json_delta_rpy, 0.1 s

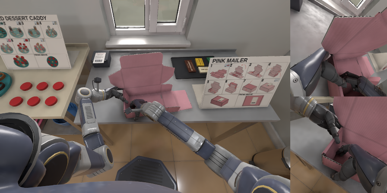R 398 132 782, -15 31 -94, 93 37 -2, 67, tips 15 5 124, 29 86 125, 7 89 125, -9 40 66, -21 39 60. L 480 186 829, 1 -92 -39, -93 -16 34, 96, tips 9 7 124, 24 -106 124, 6 -106 125, -10 -40 66, -22 -39 60. Base. Head 10 57. Camera 99 11 1428, 54 10 -83, 18 -98 0

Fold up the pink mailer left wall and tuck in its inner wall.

{"right": {"position": {"x": 0.4, "y": 0.4, "z": -0.3}, "grip": 0.69, "index": {"index_x": -1.2, "index_y": 0.9, "index_z": 0.0}}, "left": {"position": {"x": -2.3, "y": 3.5, "z": 1.9}, "rotation": {"roll": -0.1, "pitch": 0.8, "yaw": -0.6}, "grip": 0.82}}
